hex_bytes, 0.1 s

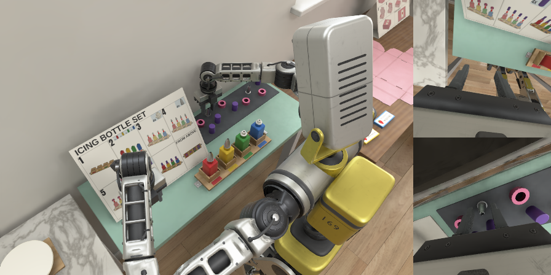R 9 912 862, 0 100 1, 83 0 56, 37. L -161 754 344, -1 100 0, 74 0 67, 57. Base. Camera 947, 0 79 61, 100 0 0

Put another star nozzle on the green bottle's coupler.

8037FA82D800800800A8F8008008008008008007A9800800800
